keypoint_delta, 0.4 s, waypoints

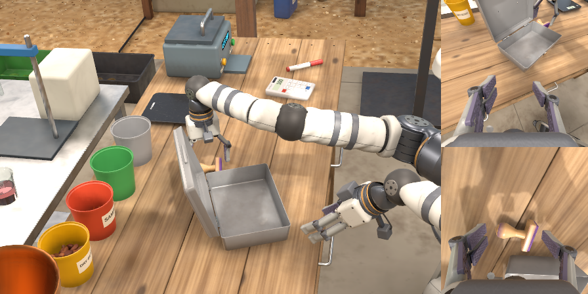R -116 1011 1315, 1 100 -4, 97 0 22, 101. L 145 900 938, -58 71 40, 57 0 82, 70. Camera 1047, -5 59 81, 100 8 0

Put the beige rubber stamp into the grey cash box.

R500515501499500500500500498 L500500500
